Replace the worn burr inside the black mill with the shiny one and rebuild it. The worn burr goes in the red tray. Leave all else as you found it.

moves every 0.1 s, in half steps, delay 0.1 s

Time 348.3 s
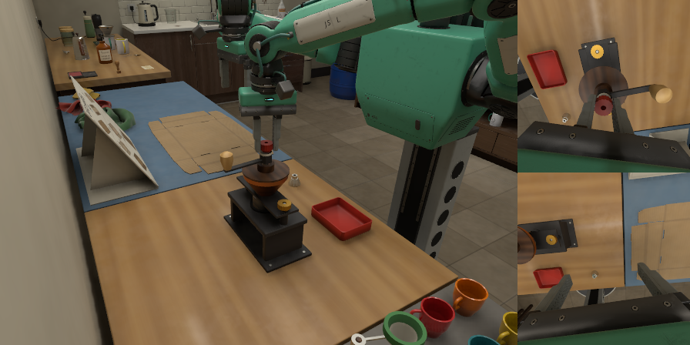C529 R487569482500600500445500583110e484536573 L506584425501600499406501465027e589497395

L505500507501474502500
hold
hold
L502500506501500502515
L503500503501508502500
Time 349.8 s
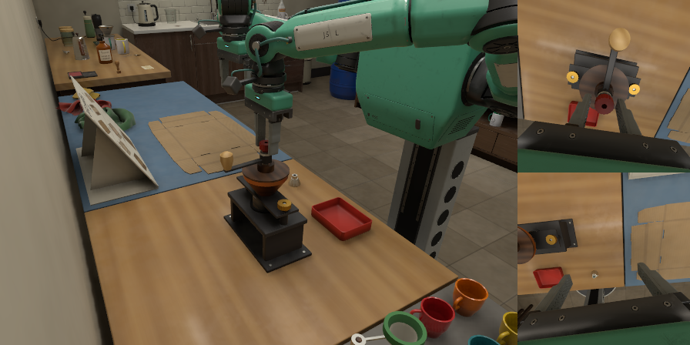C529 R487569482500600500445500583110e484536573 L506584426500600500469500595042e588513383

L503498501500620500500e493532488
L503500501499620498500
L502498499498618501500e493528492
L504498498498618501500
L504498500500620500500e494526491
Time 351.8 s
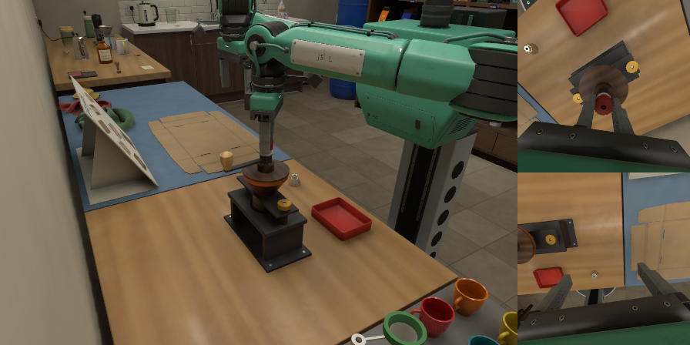C529 R487569482500600500445500583110e484536573 L506584426500600500477500403027e585533376

L504498498500452500500
L504498498500410500500e502488504
L504498498500390500500
L504498498500386500500e502486504
L503498497501386502500e502482504
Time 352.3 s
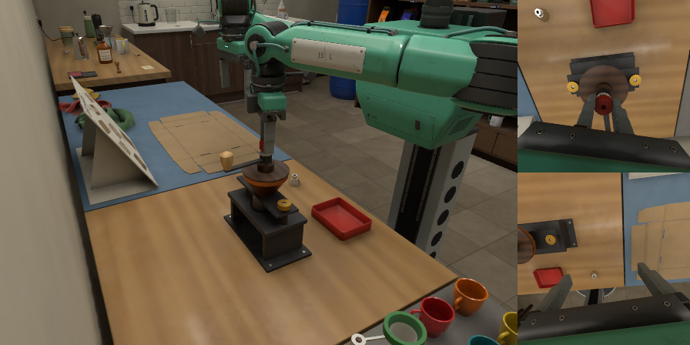C529 R487569482500600500445500583110e484536573 L506584426500600500542500409027e586530377

L503498497501388502500
L503498497501388502500e500482506
L503498497501386502500
L505498496501386502500e502482506
L505498496501386502500
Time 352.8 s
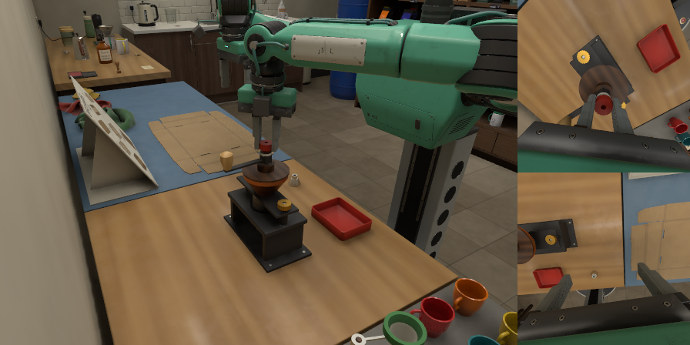C529 R487569482500600500445500583110e484536573 L506584426500600500600500491027e586525379

L505498496501386502500e503478507
L505498496501386502500
L505498496501388502500e502476510
L507498497501388502500
L507498497501388502500e501474513
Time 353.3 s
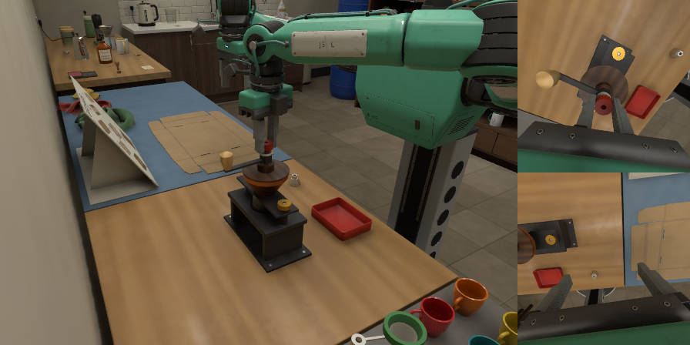C529 R486569482500600500445500583110e484536573 L505584426500600500556500583027e587518381

L507498497500386500500e502474514
L507498497500386500500e502476514
L508498499501388502500e502474514
L508498499500386500500e500472517
L508498499500388500500e499474518
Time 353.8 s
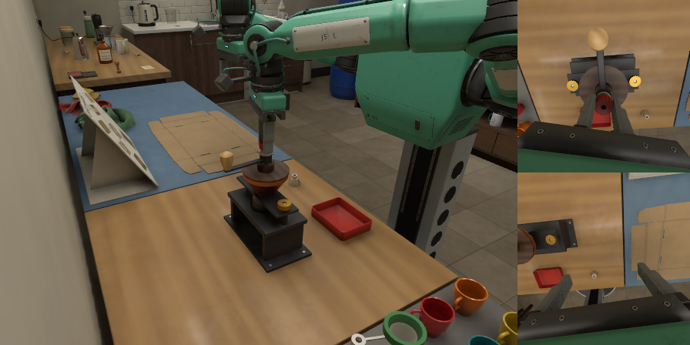C529 R486569482500600500445500583110e484536573 L505584426500600500455500590027e588510385

L506500500500388500500e499474520
L507500501500386500500
L507500501500388500500e500472526
L507500501500388500500
L507500501500388500500e498468531
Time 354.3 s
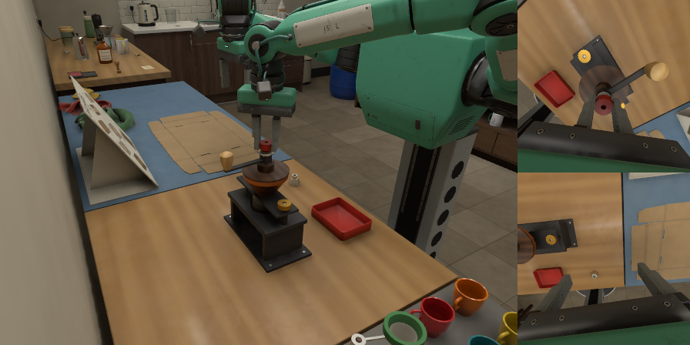C529 R487569482500600500445500583110e484536573 L506584425500600500400500506027e589502391

L505500502500394500500
L505500502500434500500
L504500500500476500500
hold
hold
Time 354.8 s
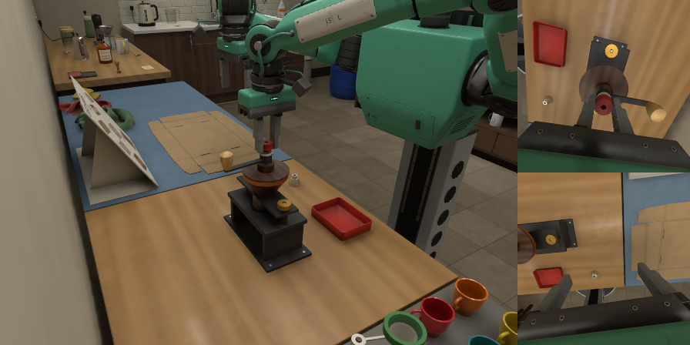C529 R487569482500600500445500583110e484536573 L506584425501600500415500447027e589497395

L504500500500500500515
hold
L503498501
hold
L502498499501508502500
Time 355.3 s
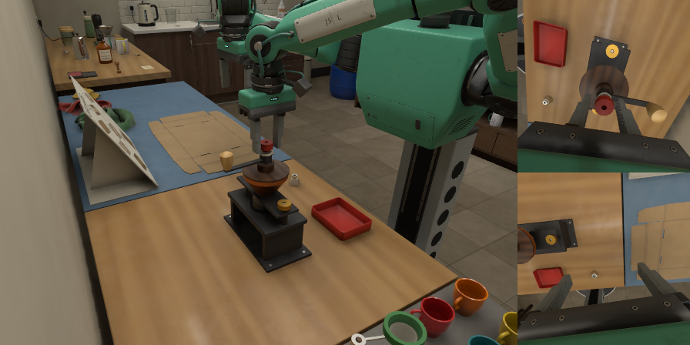C529 R487569482500600500445500583110e484536573 L506584426501600500415501447042e589497395

L504498498500550500500e497518486
L504498498500594500500
L504500498500614500500e494538470
L504500498500618500500
L503498501498620501500e494538474
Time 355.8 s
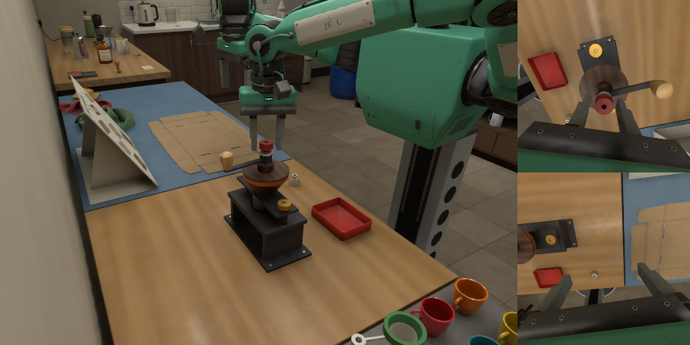C529 R487569482500600500445500583110e484536573 L506584426500600500401500513042e589504389

L503498501498620501500
L502498499500618500500e494536479
L504500498500618500500
L504498500500618500500e494532485
L504498498499618498500
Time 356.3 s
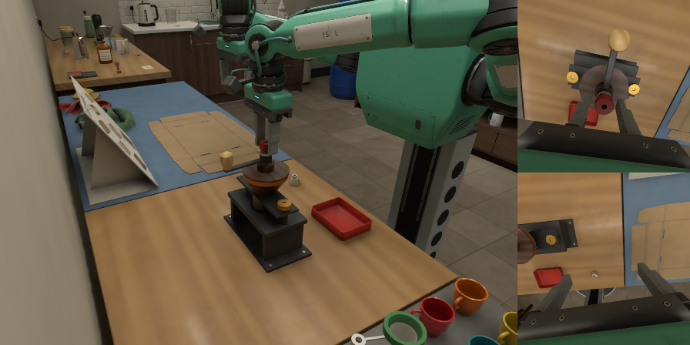C529 R487569482500600500445500583110e484536573 L506584426500600500470500595042e588513383

L502498499498618501500e493532488
L503500501500618500500
L503498501500618500500e492530490
L502498499500618500500
L504498498498618501500e493524494
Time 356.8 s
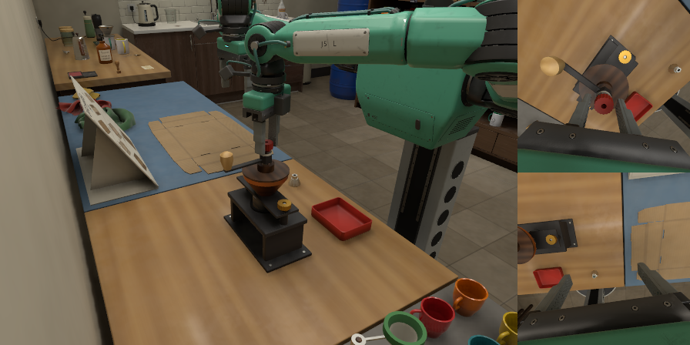C529 R487569482500600500445500583110e484536573 L506584426500600500573500569042e587521379

L504500498498618501500
L504498500500620500500e493526494
L503500501500618500500
L502498499498620501500e494522496
L502498499498618501500
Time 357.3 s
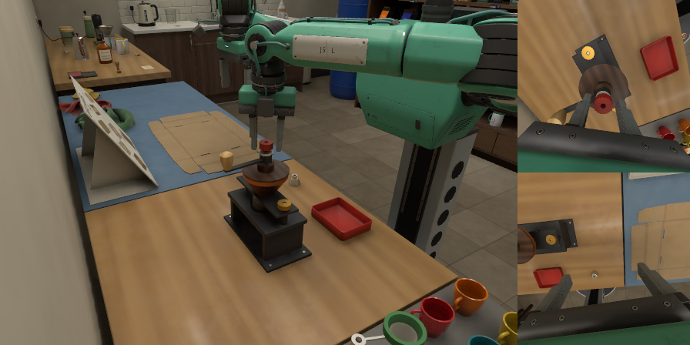C529 R487569482500600500445500583110e484536573 L506584426500600500594500465042e586527378

L503498501500618500500e495520498
L504500500500618500500
L504498500500618500500e495520498
L503498501500612500500
L502498499498582501500
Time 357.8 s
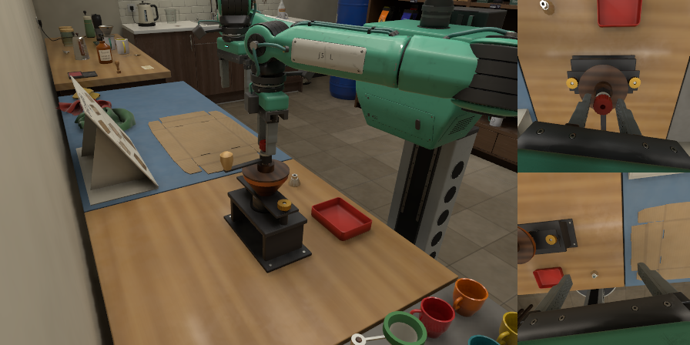C529 R487569482500600500445500583110e484536573 L506584426500600500510500401042e585533377

L502498499500550500460e496506502
L504498500500522500460
L504498500500506500460
L504498498500500500473
L504498498500492500500
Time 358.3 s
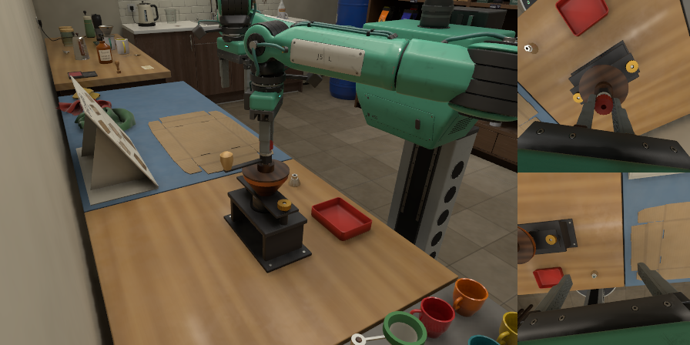C529 R487569482500600500445500583110e484536573 L506584426501600500477500403027e585533376

L504498498500452500500
L504498498500410500500e502486504
L504498498500392500500
L504498498500388500500
L503498497500386500500e502486504
